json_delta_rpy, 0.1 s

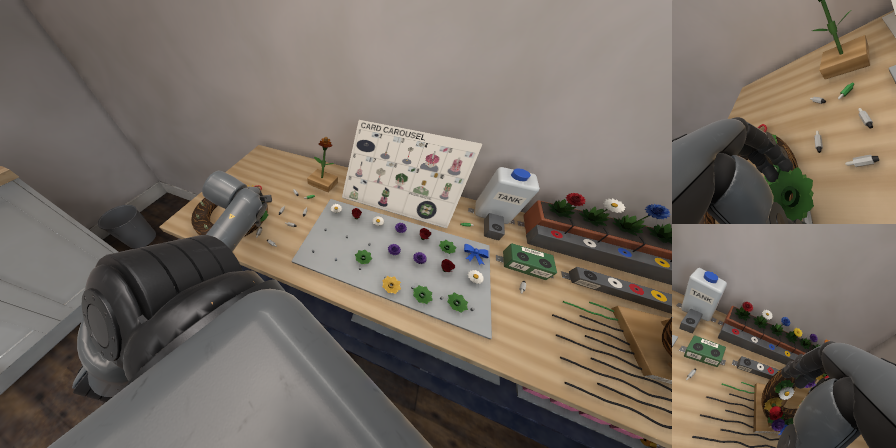R 520 -312 419, 0 0 -100, 100 0 0, 96, tips 17 -13 122, 29 106 123, 6 107 125, -18 107 121. L 276 580 113, 0 -1 -100, -61 -79 0, 50, tips 17 -12 124, 26 -78 125, 6 -80 124, -13 -41 61. Base. Head 45 50. Camera 105 55 648, 46 46 -77, 71 -71 0

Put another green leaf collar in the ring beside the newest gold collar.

{"left": {"position": {"x": -15.6, "y": 15.2, "z": 0.0}, "rotation": {"roll": 0.0, "pitch": 0.1, "yaw": 1.9}, "grip": 0.37}}
